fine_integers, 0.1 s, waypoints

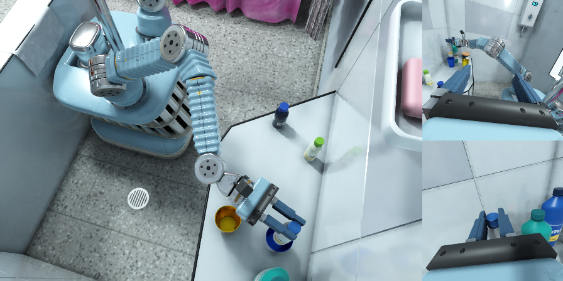R 706 -534 279, 94 -34 -6, -34 -94 -1, 27. L 404 109 367, -17 -98 -7, -99 17 0, 94. Camera 585 -676 955, -15 39 -91, 96 29 -3
70578,-53434,27920,20975,-3752,19798,2654,40360,10927,36685,11314,-13364,10503,9400

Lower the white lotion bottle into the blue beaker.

70532,-53446,26082,20975,-3770,19796,0,40332,10966,36665,11310,-13370,10510,9400
